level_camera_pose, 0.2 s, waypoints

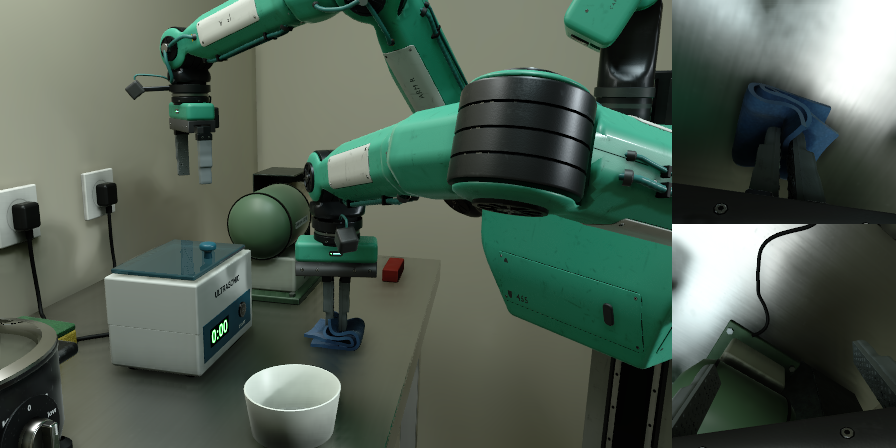R -249 147 1057, 0 100 0, -51 0 86, 110. L 4 323 807, 0 100 0, -100 0 5, 7. Camera 351, 0 22 98, 100 -1 0
R438537514500600500449500586110 L501581452500600500400500505007

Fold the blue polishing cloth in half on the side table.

hold
